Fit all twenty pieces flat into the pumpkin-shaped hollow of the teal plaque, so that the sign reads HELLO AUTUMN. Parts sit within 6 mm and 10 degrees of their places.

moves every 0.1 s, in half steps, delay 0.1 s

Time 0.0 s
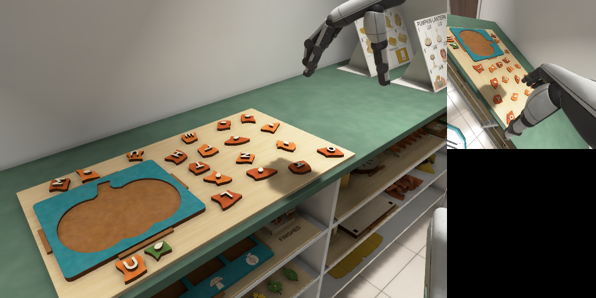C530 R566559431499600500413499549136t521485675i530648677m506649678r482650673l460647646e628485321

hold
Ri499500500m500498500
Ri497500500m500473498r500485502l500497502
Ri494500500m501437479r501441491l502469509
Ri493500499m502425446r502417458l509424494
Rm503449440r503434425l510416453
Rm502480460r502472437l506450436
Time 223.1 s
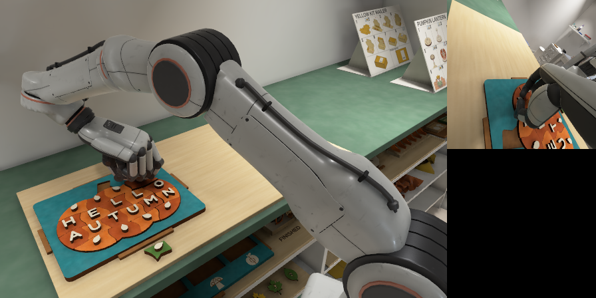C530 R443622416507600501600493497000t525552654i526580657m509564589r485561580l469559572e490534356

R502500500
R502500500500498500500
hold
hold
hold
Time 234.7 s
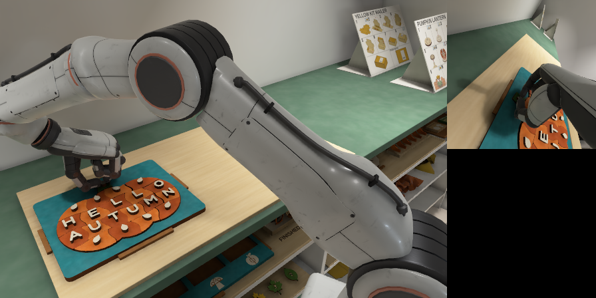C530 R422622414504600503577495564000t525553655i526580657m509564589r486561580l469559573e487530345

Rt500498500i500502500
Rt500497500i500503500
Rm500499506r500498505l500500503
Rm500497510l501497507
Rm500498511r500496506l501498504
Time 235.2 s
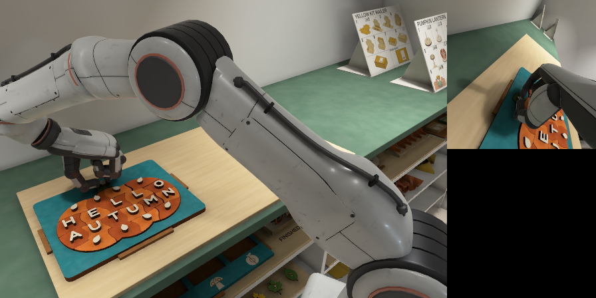C530 R422622414504600503577495564001t525550655i526583657m510562595r486559584l469558576e487530345

Rm499500508r500499508l501498506
Rm499500503l501499506
Rm500500503r500501505
Rm500500503r500500503
hold
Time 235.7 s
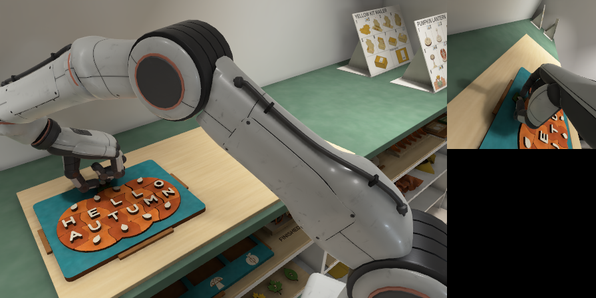C530 R422622414504600503577495564001t525549655i526583657m509561604r486557593l470556584e487530345

R502492500t500495500i499505500m500501501
R502482500t499489500i498511499l500500501
R505468495t499485500i498515500
R510452490t498484507i497516507
R520438471500496502500t496486515i497516517
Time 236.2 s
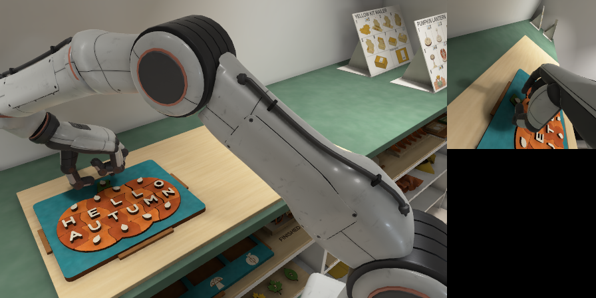C530 R422618414504600503577495564022t524536655i524597657m509562605r486557594l469556585e488528345

R538426446498490502500t498485519i498514519
R553422423498486502500t502485512i500510510
R559424410498484500500t500482506i500515504
R564430405498484500500t500483502i500518501
R567436402498484500500t500483501i500519501
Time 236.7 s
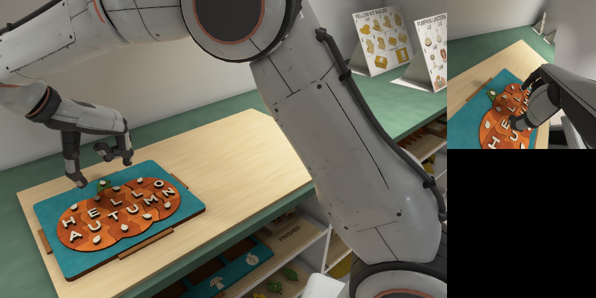C530 R435596393501600502568498573067t522506677i521627678m509562605r486557594l469556585e511506330

R570448400498484500500t501482500i500517500
R568466398496484499500t499484498i500515498
R568480398496484499500t499490498
R565492401496484499500
R559498414496486497500
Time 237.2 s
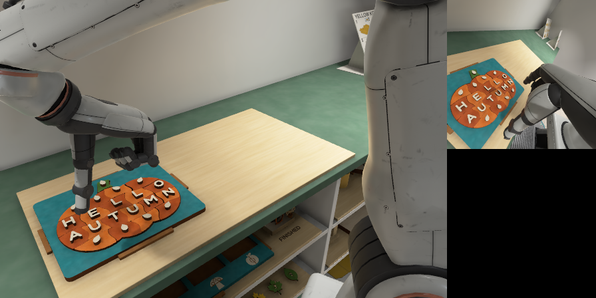C530 R453588366499600502556499583099t521485675i521648676m509562605r486557594l469556585e538495318

R547500432496490497500
R530500455496494497500
R515500479
R505500495496498499500
hold
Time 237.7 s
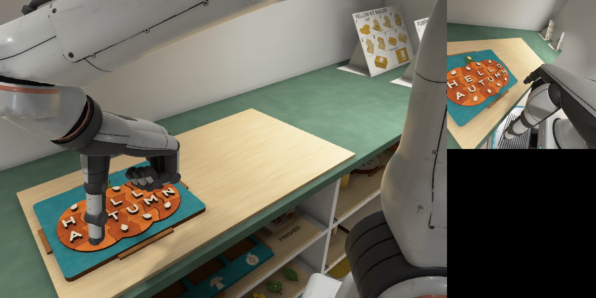C530 R460588355499600501551500586100t521484675i521649676m509562605r486557594l469556585e548494316

R502500500
hold
hold
hold
hold
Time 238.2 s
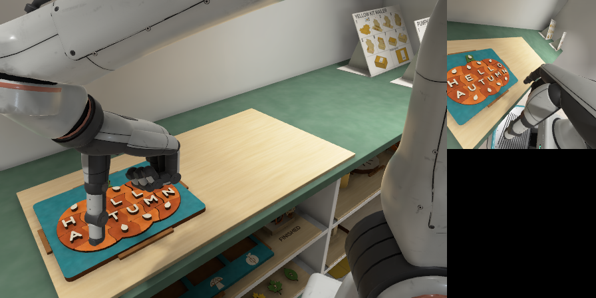C530 R461588355499600500551501586100t521484675i521649676m509562605r486557594l469556585e548494316

hold
hold
hold
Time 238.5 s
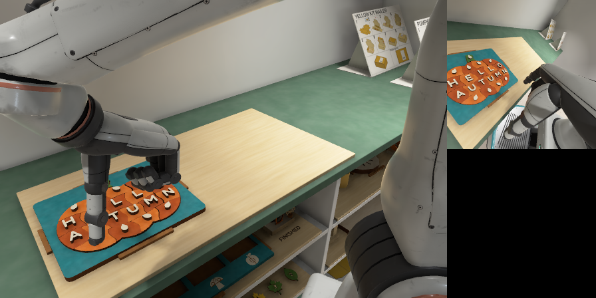C530 R461588355499600500551501586100t521484675i521649676m509562605r486557594l469556585e548494316

hold
hold
hold
hold
hold
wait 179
done
